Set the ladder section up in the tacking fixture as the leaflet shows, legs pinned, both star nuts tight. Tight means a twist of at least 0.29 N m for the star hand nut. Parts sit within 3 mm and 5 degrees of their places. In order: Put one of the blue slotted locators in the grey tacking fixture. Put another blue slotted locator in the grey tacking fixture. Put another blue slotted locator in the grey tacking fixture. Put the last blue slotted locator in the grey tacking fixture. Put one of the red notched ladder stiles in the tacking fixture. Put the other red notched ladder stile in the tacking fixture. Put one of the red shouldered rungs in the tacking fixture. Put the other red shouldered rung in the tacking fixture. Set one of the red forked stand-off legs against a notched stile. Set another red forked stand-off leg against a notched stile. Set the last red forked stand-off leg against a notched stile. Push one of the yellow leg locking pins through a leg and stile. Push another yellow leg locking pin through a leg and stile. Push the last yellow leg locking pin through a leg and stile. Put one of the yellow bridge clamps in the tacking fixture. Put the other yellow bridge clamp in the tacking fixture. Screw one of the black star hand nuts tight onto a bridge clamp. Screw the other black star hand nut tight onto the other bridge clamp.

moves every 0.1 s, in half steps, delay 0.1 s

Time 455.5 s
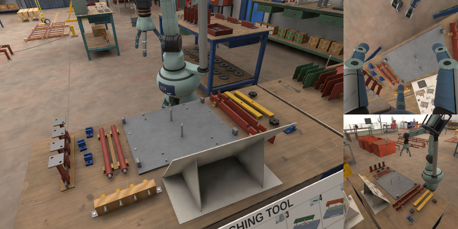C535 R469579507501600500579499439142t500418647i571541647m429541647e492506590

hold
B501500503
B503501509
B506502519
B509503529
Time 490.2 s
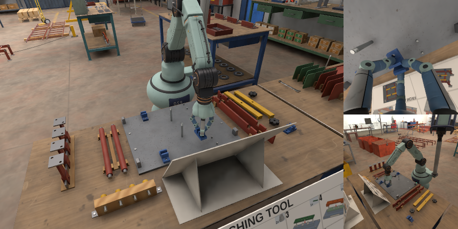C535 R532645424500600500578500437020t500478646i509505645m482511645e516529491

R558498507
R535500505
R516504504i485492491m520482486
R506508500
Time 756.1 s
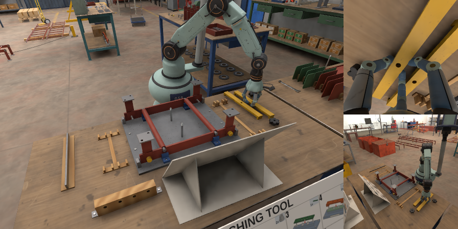C535 R613663503504600502409504460032t500474649i518515645m482515645e558535526

R500472500
R500448500500496500500
R500426500500492500500
R500404500500486500500
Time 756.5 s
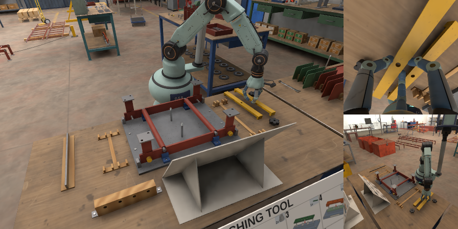C535 R613656503504600502409504458032t500474649i518514645m482514645e556532527

R498396499500482500500
R488396495502480499500
R480402493502478501500
R472412489502478501500
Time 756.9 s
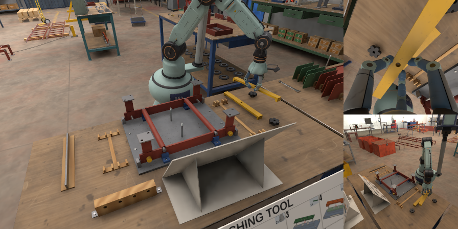C535 R611634502504600503416505446032t500474649i518514645m482514645e546523532

R465426486502480499500
R463446485502484499500
R463460487500486500500
R472474489501488502500
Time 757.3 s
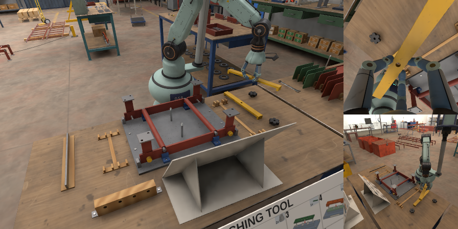C535 R604620499504600504425505434032t500474649i518514645m482514645e536517535

R479482491501492502500
R479484491500494500500
R475484492500492500500
R468484490502490499500
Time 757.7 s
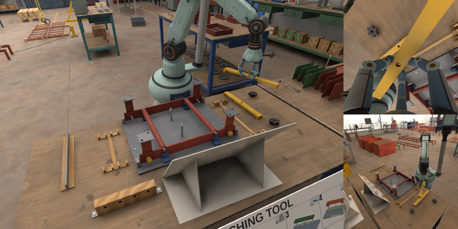C535 R598617497503600504430505428032t500474649i518514645m482514645e531515537

R463484487502488499500
R457484485500486500500
R452486482501484502500
R445488479502482501500
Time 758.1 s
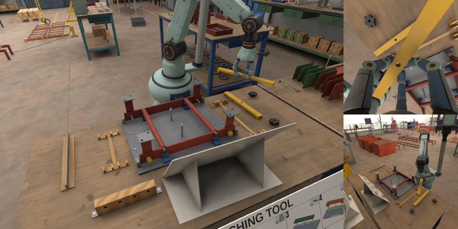C535 R590615494503600505437506423032t500474649i518514645m482514645e527513538

R436492476502478499500
R424494471500474500500
R413496467502470499500
R406494465502468499500
